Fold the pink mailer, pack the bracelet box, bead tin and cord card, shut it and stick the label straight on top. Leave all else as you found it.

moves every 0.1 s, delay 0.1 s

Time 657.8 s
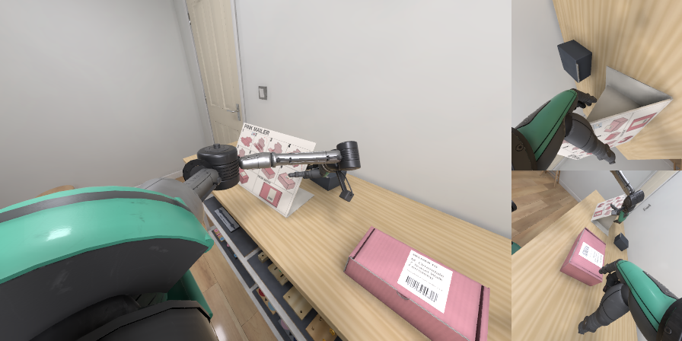C532 R609589263507599510449495586072t515488623i515606624m506543574r490540566l479539560e596563163 L530591384422544545438453437096t515512623i521396625m503394626r487393621l472396602e470551340 E549528

L507500492
L511499488
L513499484
L516499481
L518498479
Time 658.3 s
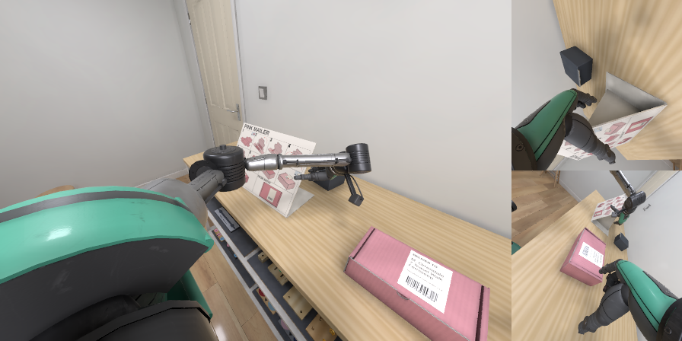C532 R609589263507599510449495586072t515488623i515606624m506543574r490540566l479539560e596563163 L534591379422544545438453437096t515512623i521396625m503394626r487393621l472396602e473552339 E549528

L521496476
L525493472
L528491468e529496491
L526491471
L515494482
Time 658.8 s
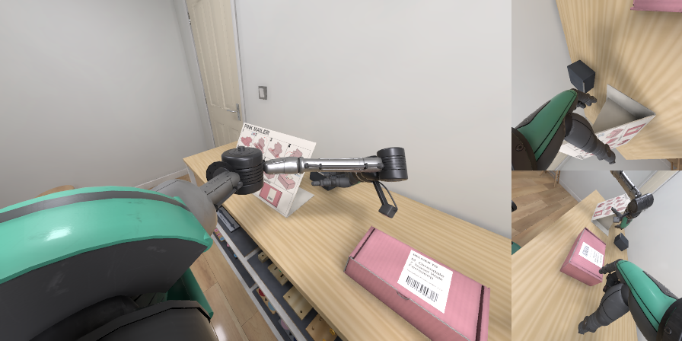C532 R609589263507599510449495586072t515488623i515606624m506543574r490540566l479539560e596563162 L546588366422544545438453437096t515512623i521396625m503394626r487393621l472396602e484552335 E549528

hold
hold
hold
hold
hold
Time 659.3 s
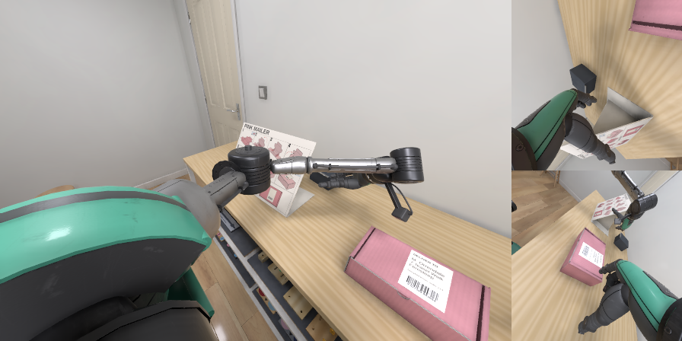C532 R609589263507599510449495586072t515488623i515606624m506543574r490540566l479539560e596563162 L549587363422544545438453437096t515512623i521396625m503394626r487393621l472395602e489551334 E549528

hold
hold
hold
hold
hold
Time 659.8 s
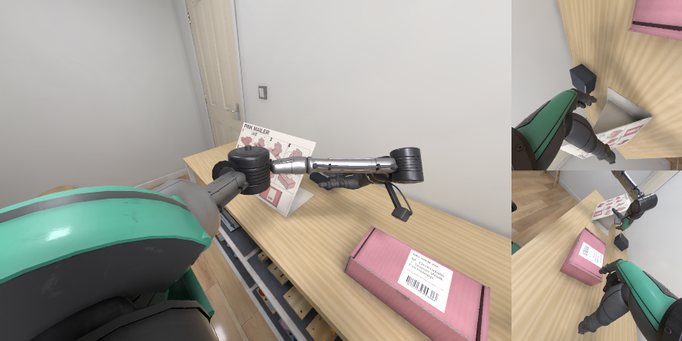C532 R609589263507599510449495586072t515488623i515606624m506543574r490540566l479539560e596563162 L549587363422544545438453437096t515512623i521396625m503394626r487393621l472395602e488551334 E549528

hold
hold
hold
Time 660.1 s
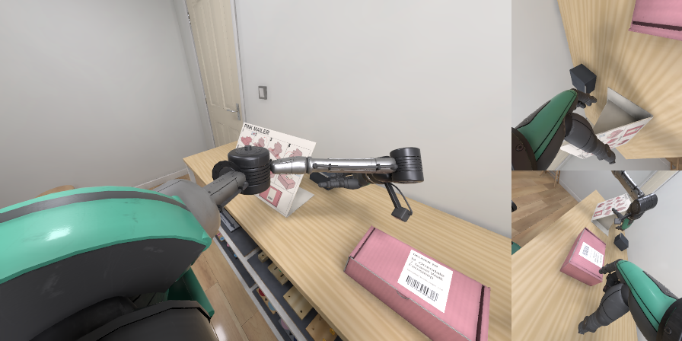C532 R609589263507599510449495586072t515488623i515606624m506543574r490540566l479539560e596563163 L548587363422544545438453437096t515512623i521396625m503394626r487393621l472395602e488551334 E549528

hold
hold
hold
hold
hold
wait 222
done
